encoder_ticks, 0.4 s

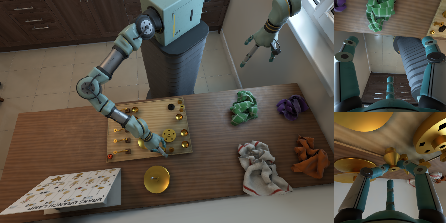R joints 38 80 -68 99 -121 35 137, 468 -486 66, 52 13 -85, 40 84 37, 37, tips 0 -10 147, 22 13 148, -39 22 147. L joints 110 29 -89 99 -112 121 -60, 471 112 396, 0 0 -100, 0 -100 0, 142, tips 0 82 147, 71 -41 147, -71 -41 147. Torso joints 466. Base. Camera 623 -553 1010, -31 25 -92, 66 75 -2
2477,2957,1273,3171,676,2445,3609,37,0,-10,147,22,13,148,-39,22,147,3300,2375,1040,3176,769,3426,1370,142,0,82,147,71,-41,147,-71,-41,147,466,0,0,2048

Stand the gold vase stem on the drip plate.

2507,2993,1294,3218,694,2503,3587,22,0,-6,145,15,8,146,-38,22,147,3300,2376,1040,3177,769,3426,1370,142,0,82,147,71,-41,147,-71,-41,147,466,0,0,2048
